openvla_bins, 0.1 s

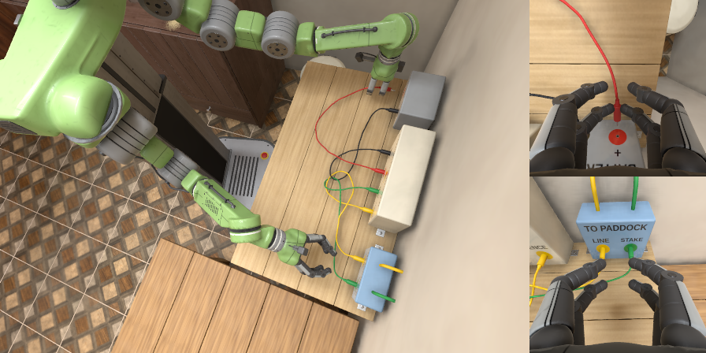R 168 230 848, 86 40 32, -36 91 -20, 31, tips 18 -24 147, 18 23 147, -18 24 146, -18 -24 147. L 372 -298 1008, 15 26 95, 37 -91 19, 27, tips 18 21 146, 18 -22 146, -18 -12 145, -18 11 145. Base. Camera 1847, -20 -28 -94

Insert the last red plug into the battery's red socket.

128 128 128 128 128 128 63 128 128 128 128 128 128 128 128 128 128 128 128 130 129 128 128 128 128 55 128 128 128 128 128 128 128 128 128 128 128 128 128 128 128
